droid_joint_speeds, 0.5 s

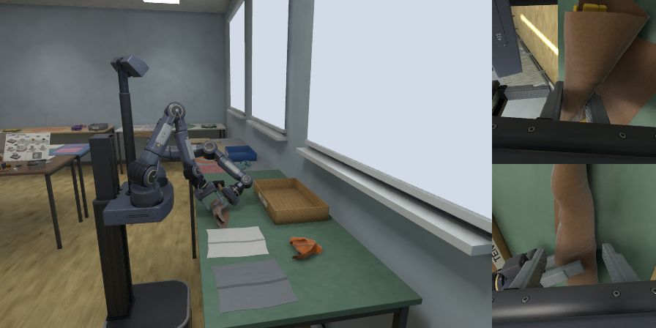R joints -55 52 -48 137 -34 -27 -36, 400 -103 77, 49 15 -86, -87 -1 -49, 73. L joints -2 88 28 51 -9 94 -49, 424 -58 38, -79 -30 -53, 56 0 -83, 26. Torso joints 594. Base. Camera 313 -1622 688, 17 95 -25, 99 -17 0

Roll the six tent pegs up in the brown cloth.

[-0.04, 0.01, 0.02, -0.01, 0.04, 0.02, 0.01, 0.34, -0.01, 0.07, 0.00, -0.12, 0.04, 0.12, 0.01, 0.80, 0.000, 0.000, 0.000, 0.000]
